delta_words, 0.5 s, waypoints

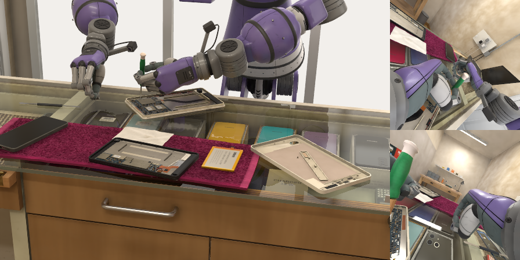R -225 506 1347, 4 82 -57, -22 -55 -81, 0, tips 17 40 106, 19 53 108, 7 44 71, -10 41 63. L -122 462 1426, -82 19 54, 50 -23 83, 2, tips 18 -34 106, 19 -57 108, 6 -45 65, -10 -43 57. Camera 538, 1 39 92, 100 -2 0

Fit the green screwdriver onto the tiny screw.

R right 0t500501500i500499499m500500500r500500500 L right 1 away 1 close 2t500498499i501504498m500500500r500500500
